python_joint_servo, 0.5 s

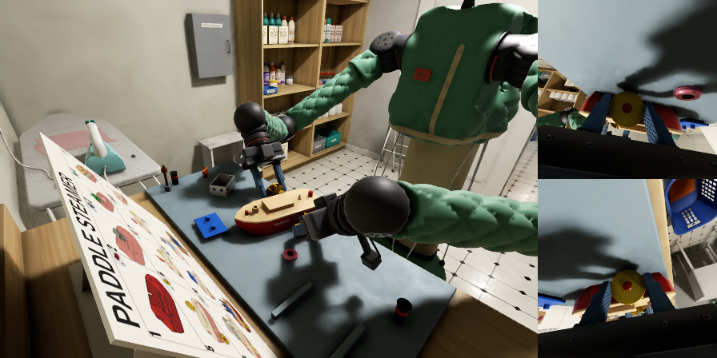R joints 49 25 -41 92 -105 80 144, 867 -23 940, 11 65 -75, -99 17 0, 48. L joints 57 33 -49 78 -80 84 114, 897 139 939, -13 -71 -70, 98 -18 -1, 48. Torso joints 685. Camera 1235 442 1300, -53 -70 -48, -80 60 1
right.servo_j([0.852, 0.436, -0.716, 1.602, -1.835, 1.394, 2.522])
right.gripper.move(0.048)
left.servo_j([0.998, 0.578, -0.859, 1.364, -1.388, 1.471, 1.989])
left.gripper.move(0.048)
torso.move(0.685)

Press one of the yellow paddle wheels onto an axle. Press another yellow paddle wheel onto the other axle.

right.servo_j([0.857, 0.431, -0.723, 1.605, -1.849, 1.394, 2.538])
right.gripper.move(0.039)
left.servo_j([0.999, 0.572, -0.862, 1.367, -1.391, 1.467, 1.995])
left.gripper.move(0.038)
